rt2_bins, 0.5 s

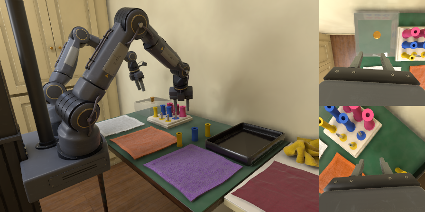R 573 -158 122, 25 25 -94, 70 -71 0, 47. L 595 255 178, 26 -2 -97, -9 -100 0, 53. Base. Camera -96 -868 412, 57 77 -27, 79 -61 -7

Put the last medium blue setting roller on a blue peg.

0 106 58 125 128 128 128 139 128 128 128 128 128 128 132 128 128 128
